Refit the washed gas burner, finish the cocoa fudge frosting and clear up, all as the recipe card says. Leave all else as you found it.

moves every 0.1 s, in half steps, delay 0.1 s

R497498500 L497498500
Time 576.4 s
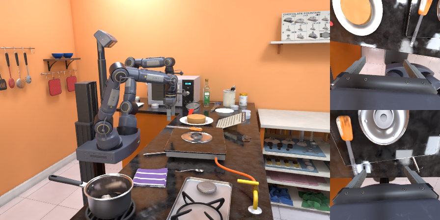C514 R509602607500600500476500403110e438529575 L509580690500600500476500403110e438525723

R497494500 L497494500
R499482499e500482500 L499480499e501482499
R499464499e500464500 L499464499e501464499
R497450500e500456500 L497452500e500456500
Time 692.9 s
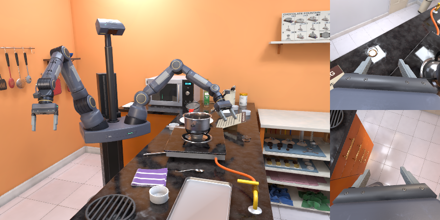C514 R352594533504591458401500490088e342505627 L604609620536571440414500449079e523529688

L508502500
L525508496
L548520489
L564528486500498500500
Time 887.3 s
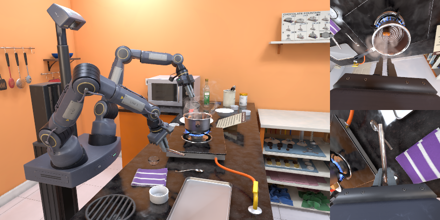C514 R500618524528591532441542431012e430525465 L540568596536589471564500577011e440506612

hold
hold
hold
hold
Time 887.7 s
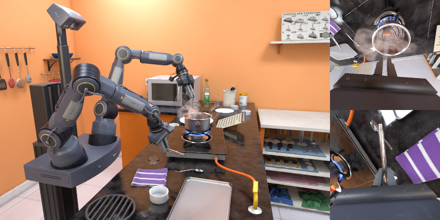C514 R500618524528591532441542431012e430525464 L540568596536589471564500577011e440506612

L503498481
L512498465
L528498455
L540500453
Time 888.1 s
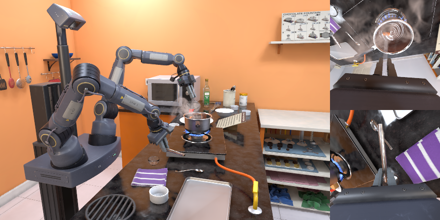C514 R500618524528591532441542431012e430525465 L542568591536589471564500577011e442507611

L555500461
L563498476
L566498495
L561498513
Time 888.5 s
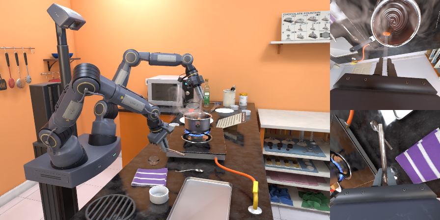C514 R500618524528591532441542431012e430525465 L554568584535589471564500577011e453511604

L540498539
L516496557
L485496564
L462496554
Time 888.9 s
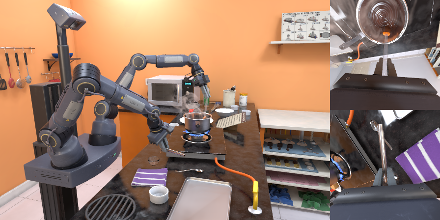C514 R500618524528591532441542431012e429525465 L561568593536589470564500577011e462516604

L445498525
L439498493
L463498461
L493498445
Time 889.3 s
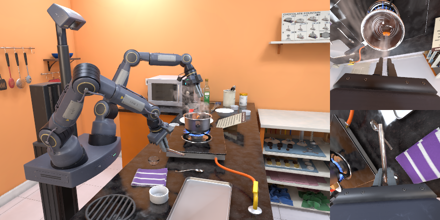C514 R499618524528591532441542431012e429525465 L551568597537588471564499577011e452511609

L529500448
L549498466
L548498503
L534498537
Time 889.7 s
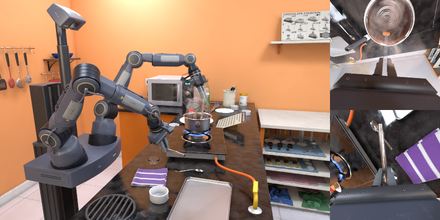C514 R500618524528591532441542431012e430525464 L558568588535589471564500577011e457513604

L507496558
L479496562
L458496559
L444498547
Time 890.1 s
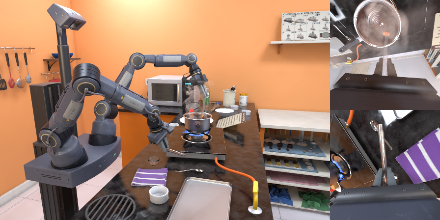C514 R500618524528591532441542431012e429525465 L558568600536588470564500577011e460515607

L433498529
L428498513
L430498491
L442498472
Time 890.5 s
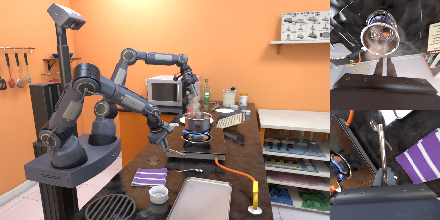C514 R500618524528591532441542431012e429525464 L545568605537588471563499577011e447509612

L465498449
L493498437
L519498431
L535498437
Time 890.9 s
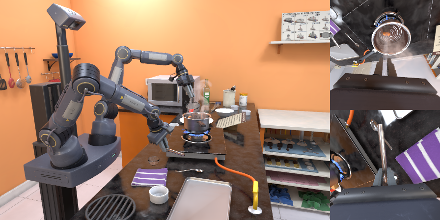C514 R500618524528591532441542431012e430525464 L540568594536589471564500577011e440507613

L549498449
L558498463
L564498480
L565498500
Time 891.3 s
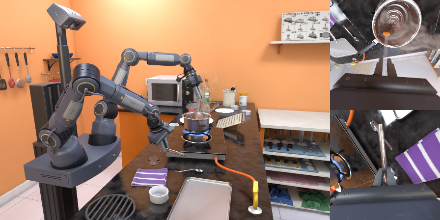C514 R500618524528591532441542431012e430525465 L551568584535589471564500577011e451510606

L554498524
L535498548
L509496565
L483496566
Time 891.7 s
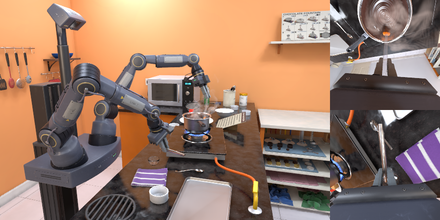C514 R500618524528591532441542431012e429525465 L562568591535589470564500577011e462516604

L463496561
L450498552
L440498537
L432498522
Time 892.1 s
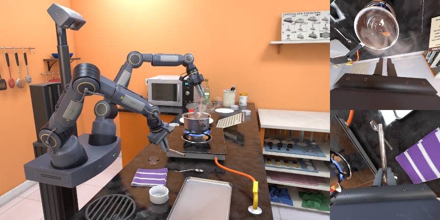C514 R500618524528591532441542431012e429525464 L554568603536588471564500577011e456513610

L435498495
L446498470
L481498450
L517498445
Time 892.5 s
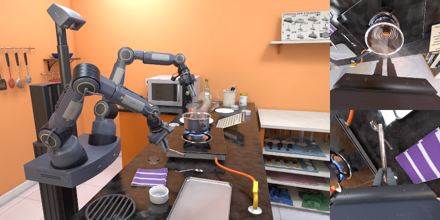C514 R499618524528591532441542431012e430525464 L542568601536588471564499577011e444508613

L546500461
L556498486
L541496523
L517496550
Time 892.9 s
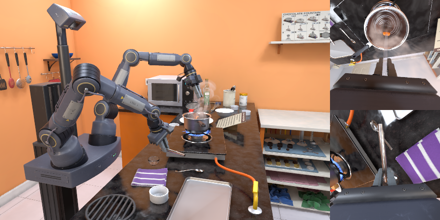C514 R500618524528591532441542431012e430525465 L552568595535589471564500577011e452511609

L480496555
L451498542
L434496516
L433498491
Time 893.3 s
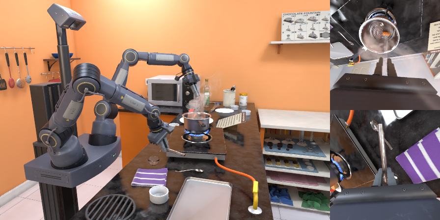C514 R500618524528591532441542431012e429525465 L547568605536588471563500577011e449510612

L451498461
L477498442
L502498432
L522500434
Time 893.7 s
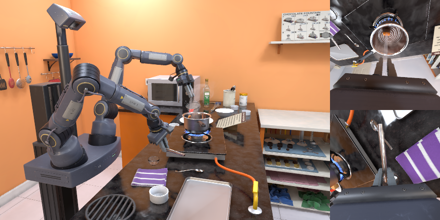C514 R500618524528591532441542431012e430525464 L539567596536589471564500577011e440507614

L540498441
L550498454
L561498469
L566498487
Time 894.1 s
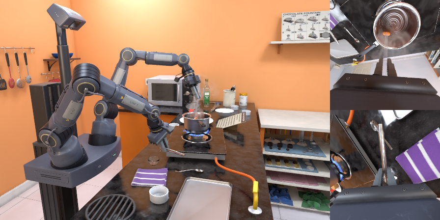C514 R500618524528591532441542431012e430525465 L549568585535589471564500577011e448509608

L561498510
L551498530
L525498550
L500496562
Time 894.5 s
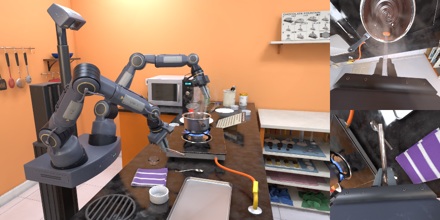C514 R500618524528591532441542431012e429525465 L561568588535589471564500577011e461516604

L476496568
L460496559
L447498546
L435498536
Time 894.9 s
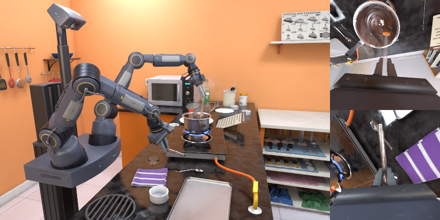C514 R500618524528591532441542431012e429525464 L556568602536588471564500577011e458515610

L427498518
L428498499
L439498477
L459498462
